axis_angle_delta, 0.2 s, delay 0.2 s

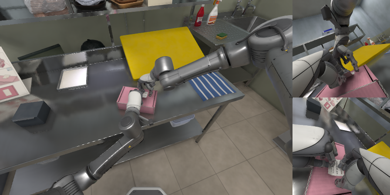R 646 2 932, -5 -7 -100, 62 78 -8, 33, tips 14 25 134, 25 73 134, 7 74 134, -11 43 72. L 612 32 941, 72 -12 -68, -69 -3 -72, 0, tips 17 -40 133, 19 -52 134, 7 -48 68, -11 -47 60. Base. Head 0 49. Camera 131 0 1479, 66 0 -75, 0 -100 0

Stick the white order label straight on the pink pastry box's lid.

right position: -0.2 -0.2 -1.0; rotation: -0.70 0.72 -0.01 1.1; gripper: 3.9; thumb: 0.0 0.1 0.0; index: 0.1 0.6 0.1; middle: 0.0 0.5 0.2; ring: 0.0 0.0 -0.1
left position: 0.2 0.0 0.2; rotation: -0.13 0.99 -0.10 0.1; thumb: 0.0 0.0 0.0; index: 0.0 0.1 0.0; middle: 0.0 0.1 0.1; ring: 0.0 0.1 0.0
base: 0.0 0.0 0.0
head: 0.2 0.0
